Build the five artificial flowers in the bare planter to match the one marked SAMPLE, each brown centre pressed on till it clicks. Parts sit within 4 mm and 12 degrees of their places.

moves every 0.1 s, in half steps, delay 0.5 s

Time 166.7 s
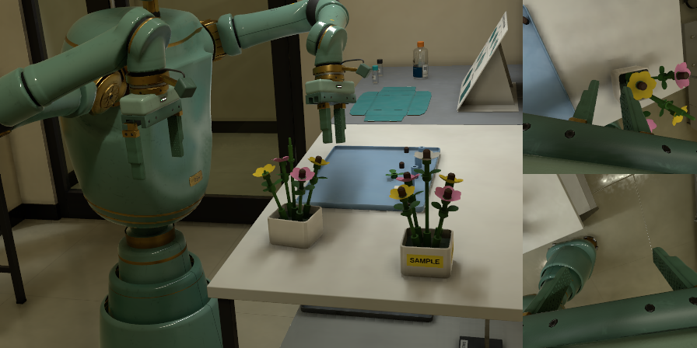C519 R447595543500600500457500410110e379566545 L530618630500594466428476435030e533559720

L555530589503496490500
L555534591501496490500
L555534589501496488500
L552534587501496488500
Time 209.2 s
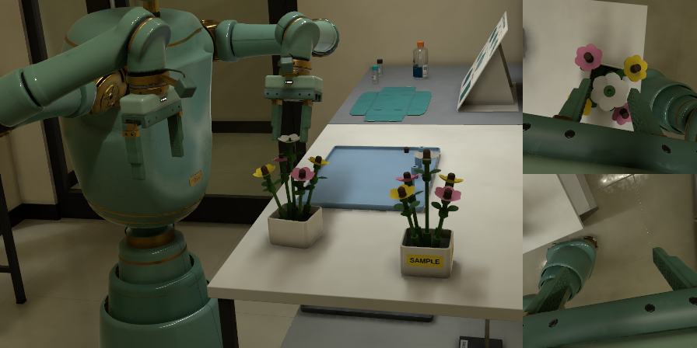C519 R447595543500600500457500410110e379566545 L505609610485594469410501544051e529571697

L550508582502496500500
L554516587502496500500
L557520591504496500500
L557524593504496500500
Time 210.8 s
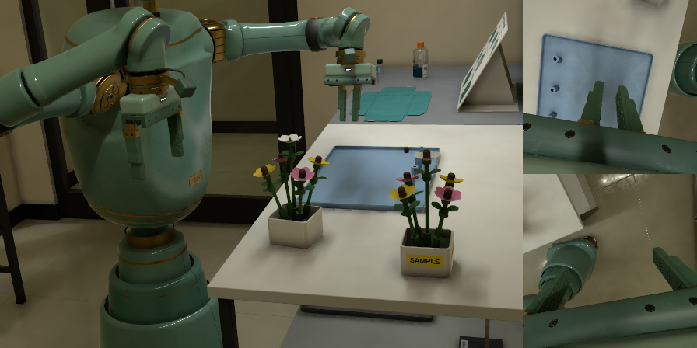C519 R447595543500600500457500410110e379566545 L543618670490595471406501535019e531578753

L554536587504494500500
L556538585
L554538585504496498500
L554540587504494498500
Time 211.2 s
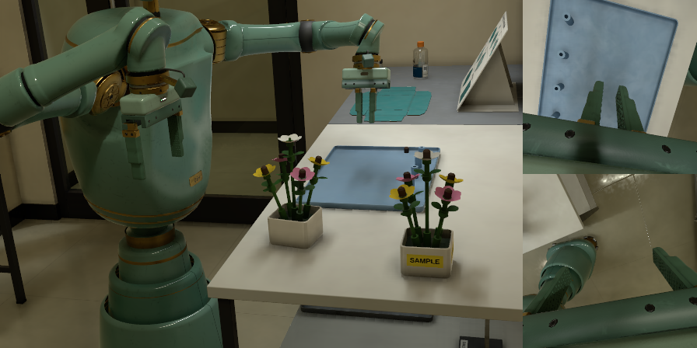C519 R447595543500600500457500410110e379566545 L554625689491596473405500531019e525580765

L554540585502494498500
L554542583502496498500
L552544579502496498500
L547544576502496500500
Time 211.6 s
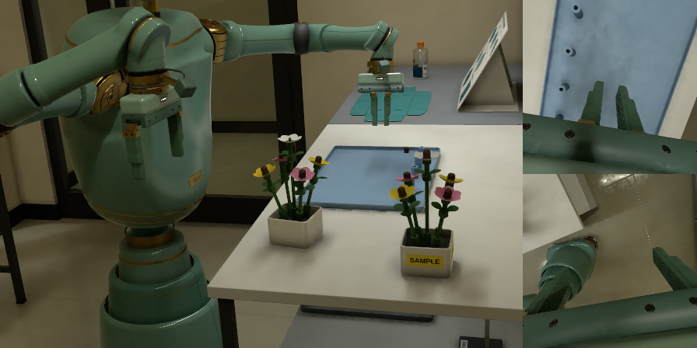C519 R447595543500600500457500410110e379566545 L568634709492596474404500527019e520583774

L542544566502496500500
L535542553502496498500
L523536534
L514530521
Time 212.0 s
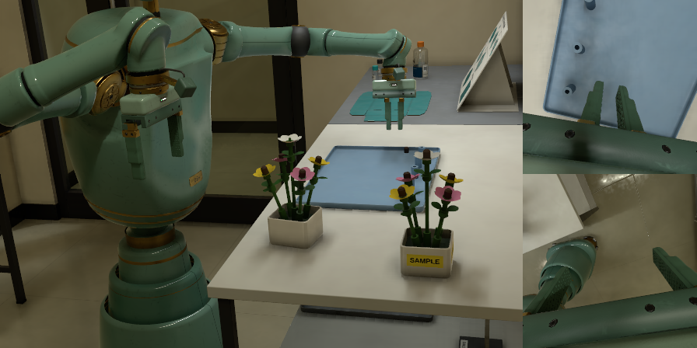C519 R447595544500600500457500410110e379566545 L578642725494597475403500525019e518585775

L509518507502500498500
L502508502
hold
hold
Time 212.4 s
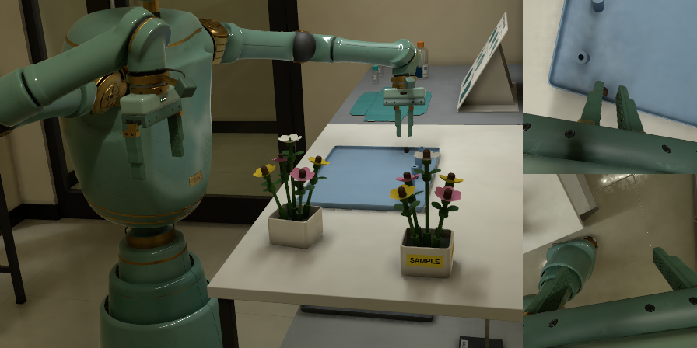C519 R447595544500600500457500410110e379566545 L586652739494597475402500522019e520589771

hold
hold
hold
L500498500
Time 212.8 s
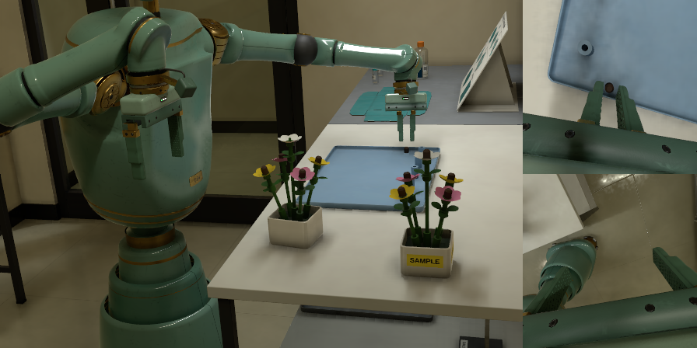C519 R447595543500600500457500410110e379566545 L587655741495597476402500522019e521590770

hold
L500498498
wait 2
L498508500
L496518498
L498526498
L500528498
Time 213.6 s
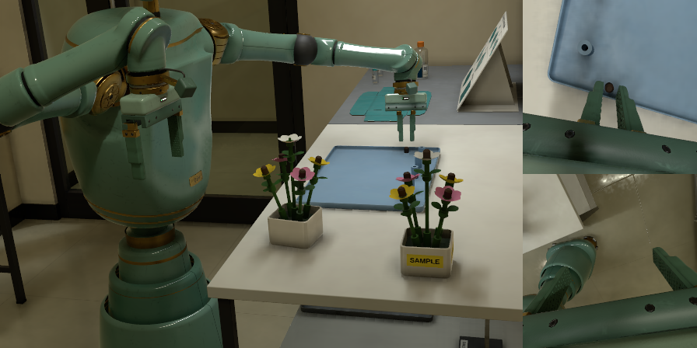C519 R447595543500600500457500410110e379566545 L587655740495597476402500522019e521590770

L500520500
L500508502
L500500502500500500500
hold
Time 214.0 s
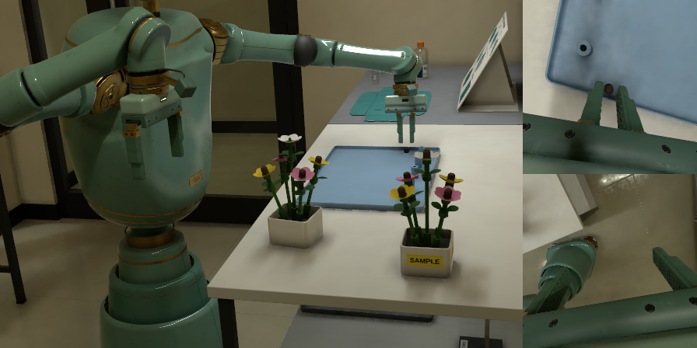C519 R447595543500600500457500410110e379566545 L587657740495597476402500522019e520591770

hold
L498498500500500500481
hold
hold
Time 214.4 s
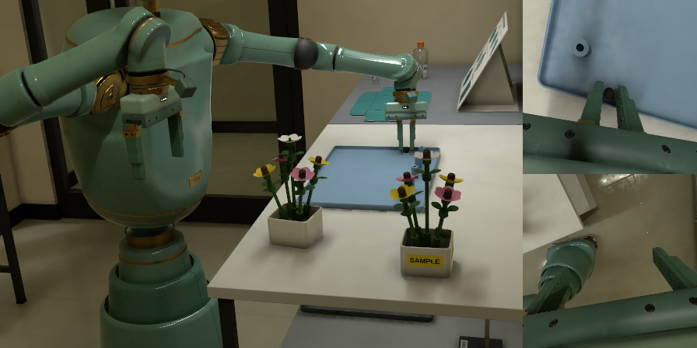C519 R447595543500600500457500410110e379566545 L587661740495597476402500522019e521593769

L500500500
hold
hold
L500488500
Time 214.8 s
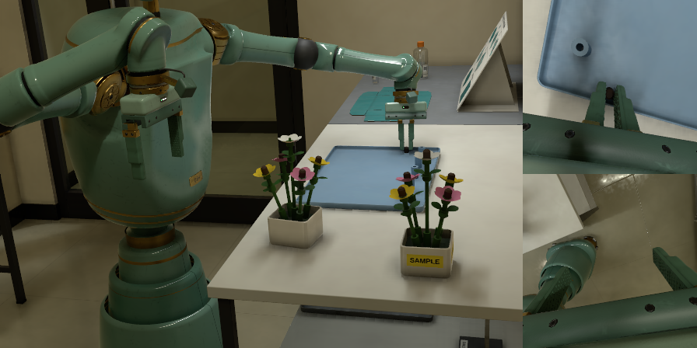C519 R447595543500600500457500410110e379566545 L587661740495597476402500522012e521593769

L498474498
L491464491
L484458477
L472454458e494474519
L462450443
L453448430498502502500
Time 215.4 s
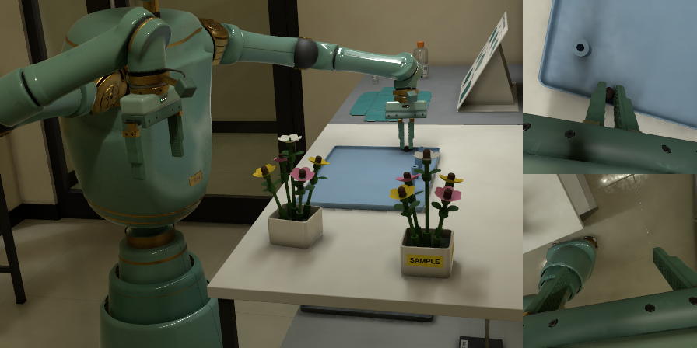C519 R447595544500600500457500410110e379566545 L587659740495597476402500522012e521592769

L448448421
L446450417500504502500
L444452415
L444452413
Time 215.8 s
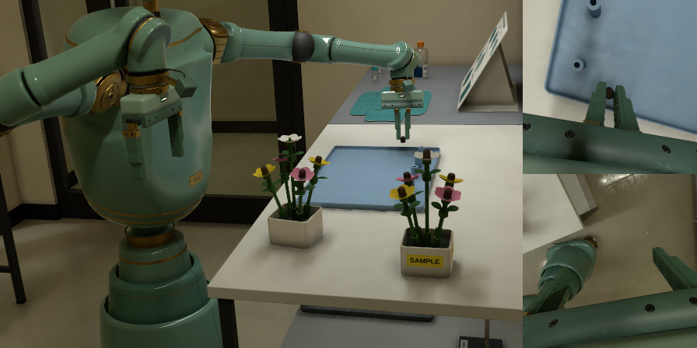C519 R447595543500600500457500410110e379566545 L582649732495597477402501522012e519587774

L446454415498502502500
L446456415498504502500
L444458413
L441458411500502500500
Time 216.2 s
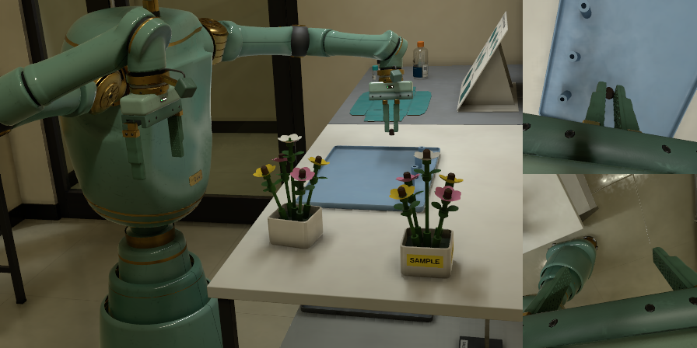C519 R447595544500600500457500410110e379566545 L572640717495597477403500524012e518584775

L444458413500502500500
L444458413500504500500
L446460413
L444462413498504502500e528474437
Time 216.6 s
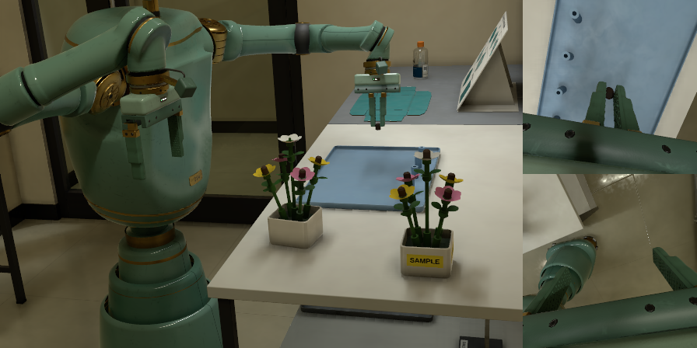C519 R447595544500600500457500410110e379566545 L561630699494597476403500525012e521582771

L444462415
L444462413500502500500
L443464411500502500500
L443464411
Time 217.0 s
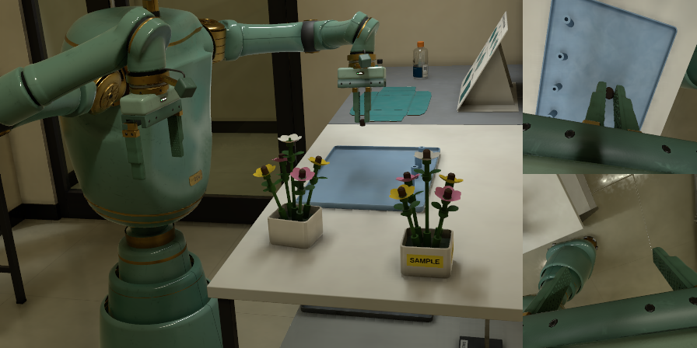C519 R447595544500600500457500410110e379566545 L548621677494597477404500527012e529579758

L444466413498502500500
L441466411498504500500
L441468411
L441468411500502500500
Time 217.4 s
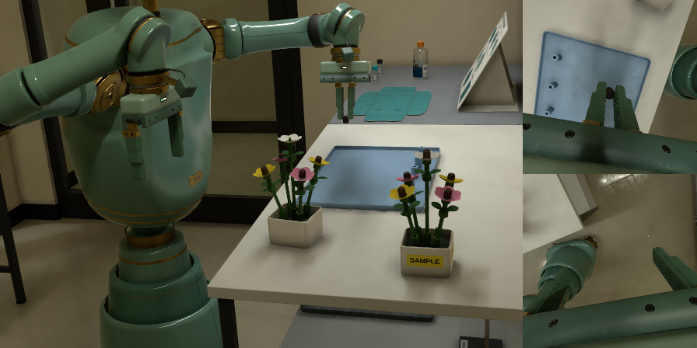C519 R447595544500600500457500410110e379566545 L536613659493597477404500529012e534573742

L443470411
L443474411498502500500
L444478413
L451486424498502500500
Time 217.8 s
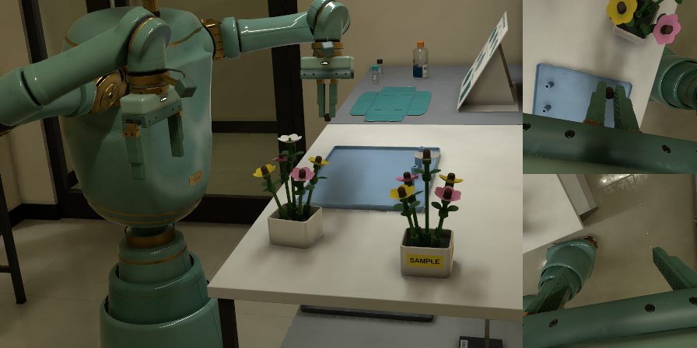C519 R447595544500600500457500410110e379566545 L525607642492597477405500530012e535568728

L458492436
L469504453
L481512470
L491512487
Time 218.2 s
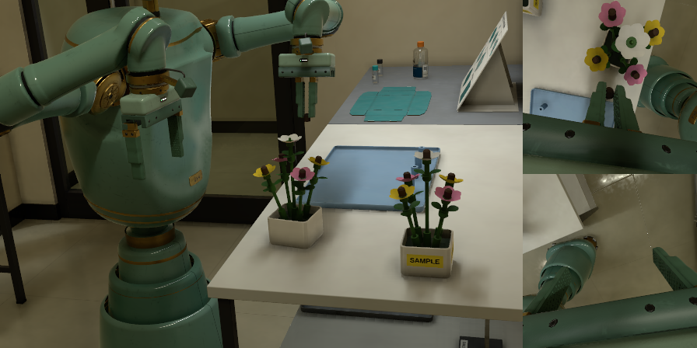C519 R447595543500600500457500410110e379566545 L512601621492597477405499531012e530560703

L498506496
hold
hold
hold
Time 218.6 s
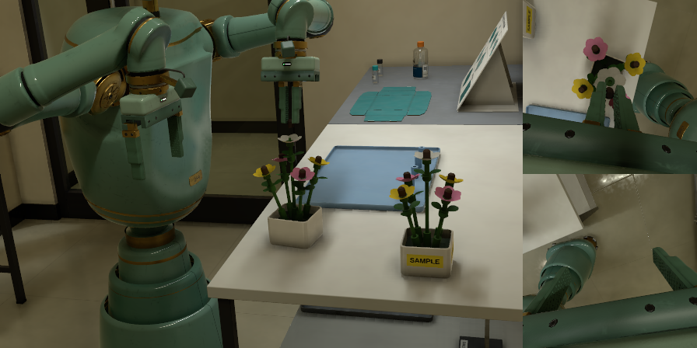C519 R447595543500600500457500410110e379566545 L505601610492597477405500532012e525559692

hold
hold
L500500504
hold
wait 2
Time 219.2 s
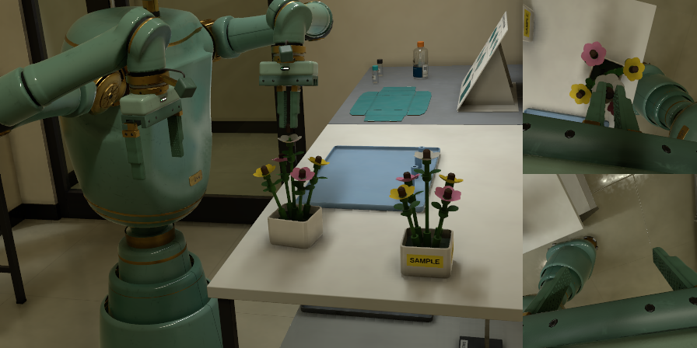C519 R447595543500600500457500410110e379566545 L505602609492597477405500532012e525560691

L500508500502500500500
L498516498
L498518500
L500512500
L500510502
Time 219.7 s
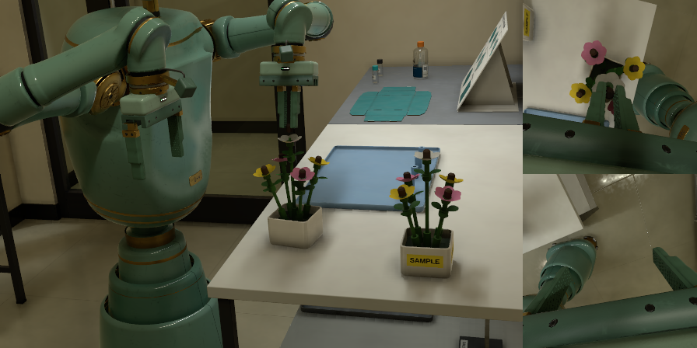C519 R447595543500600500457500410110e379566545 L505602610492597477405500532012e525560692

L498508500
L498506500
hold
L500500502
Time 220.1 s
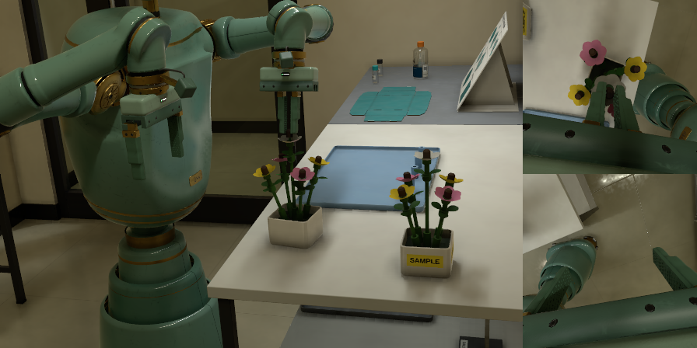C519 R447595543500600500457500410110e379566545 L505605609492597478405500532012e525562691

hold
hold
hold
L500504500
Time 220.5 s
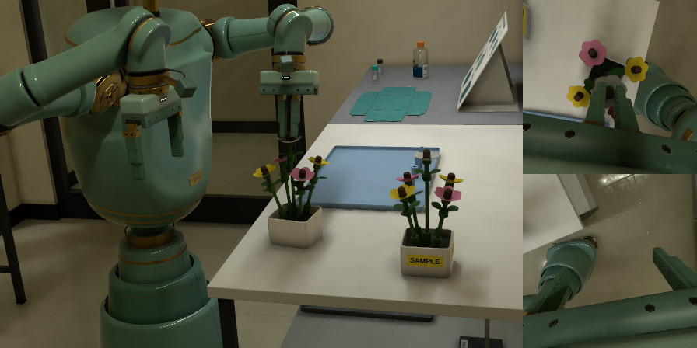C519 R447595543500600500457500410110e379566545 L505607609492597478405499532012e525563691

L500510500
L500516500e502516498
L500520498e499516494
Le500514496
L500516500
L500510502
L500500502502500500500
L500496502
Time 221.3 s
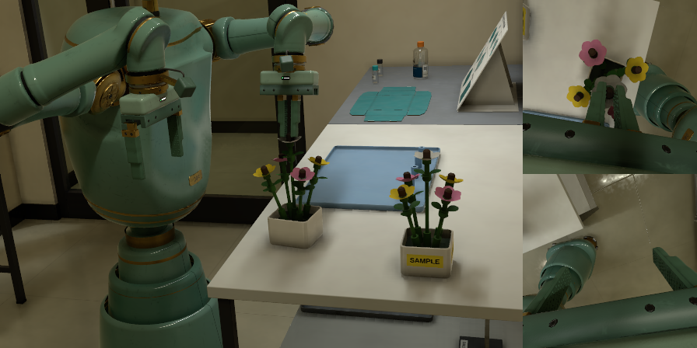C519 R447595544500600500457500410110e379566545 L505607609492597477405500532012e525564691

L498492500
L498490502
hold
hold
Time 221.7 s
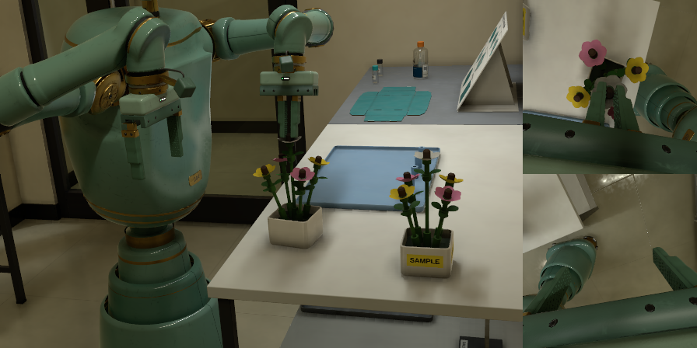C519 R447595544500600500457500410110e379566545 L505607609492597477405500532012e525564691

hold
L500502500
L500506500
L500506500
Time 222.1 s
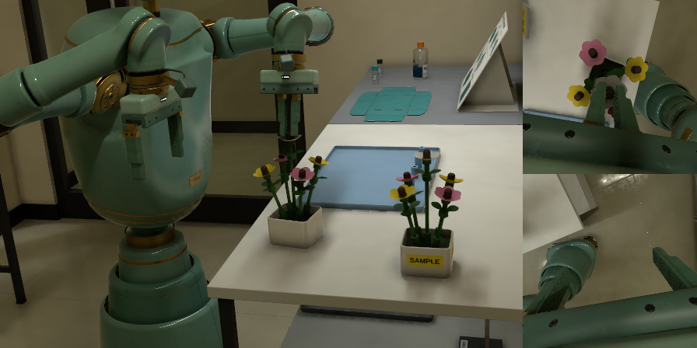C519 R447595543500600500457500410110e379566545 L505606609492597478405500532012e525563691

L500504502500500500510
L498500502500500500508
hold
hold
L500500500
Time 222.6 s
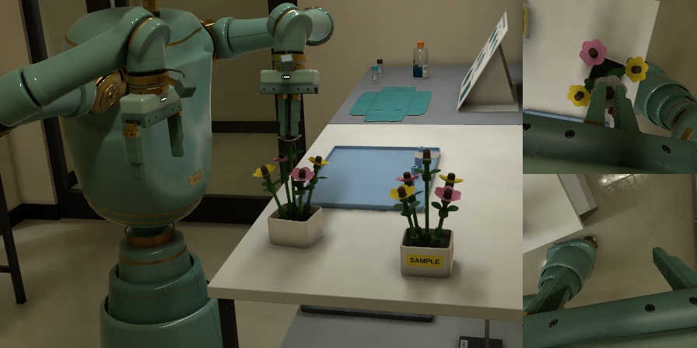C519 R447595543500600500457500410110e379566545 L505606609492597478405499532012e525563691

hold
hold
hold
L498488500
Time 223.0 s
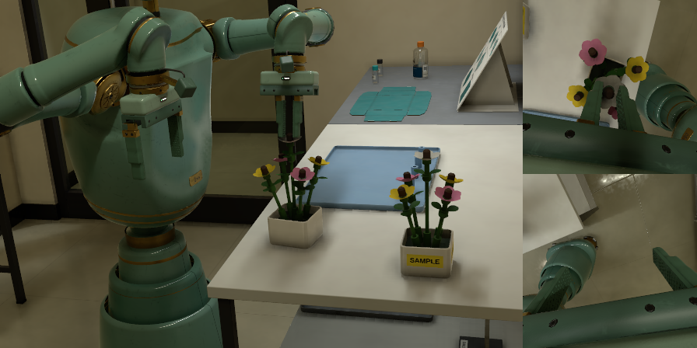C519 R447595543500600500457500410110e379566545 L505607609492597478405499532020e525564691

L500478502
L505468510
L510464519
L519464534
L529468550500500500540
L538470563500500500540
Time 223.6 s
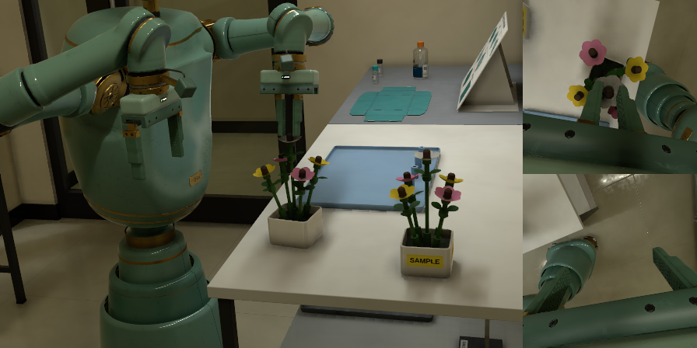C519 R447595543500600500457500410110e379566545 L505606609492597478405499532020e525563691

L540474566502500500540
L536480561502500500512
L531484551
L524488540
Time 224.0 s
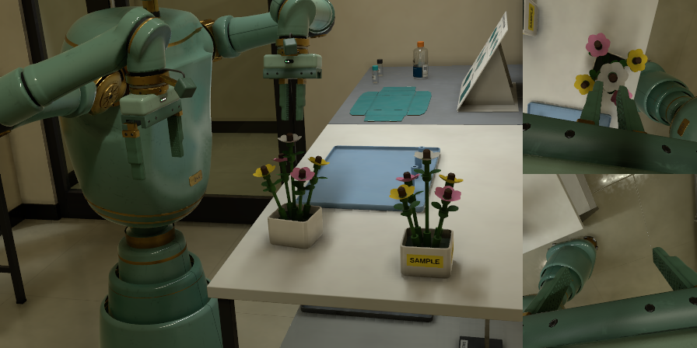C519 R447595543500600500457500410110e379566545 L509598616492597478405500532029e528558698

L517492529
L507496515
hold
hold
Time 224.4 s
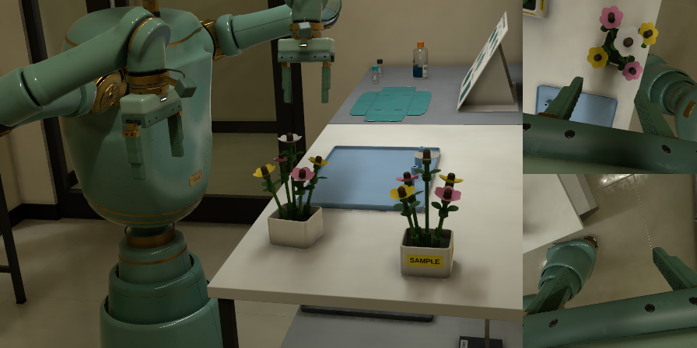C519 R447595543500600500457500410110e379566545 L517593629492597478405500532070e531556710

hold
hold
hold
hold
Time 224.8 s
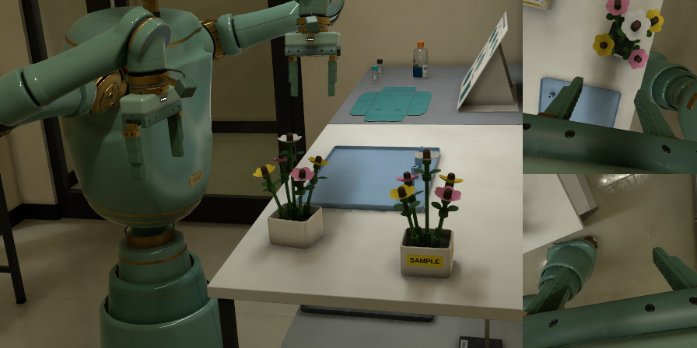C519 R447595543500600500457500410110e379566545 L519592632492597478405500532070e532556714

hold
L500498502
hold
hold
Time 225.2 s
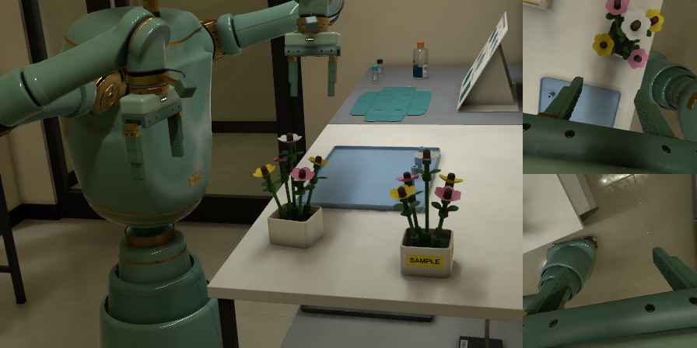C519 R447595543500600500457500410110e379566545 L519592632492597478405500532070e532556714

hold
hold
hold
hold
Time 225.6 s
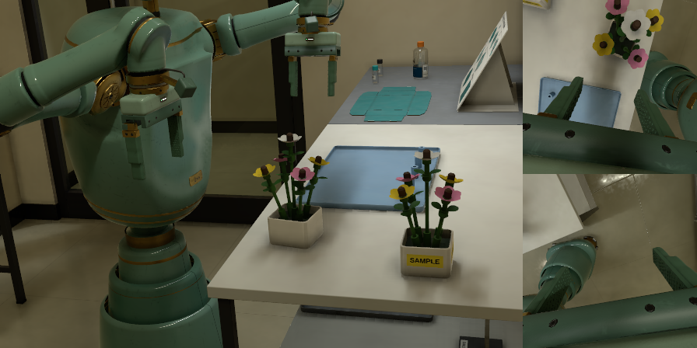C519 R447595543500600500457500410110e379566545 L519592633492597478405500532070e532556714

done
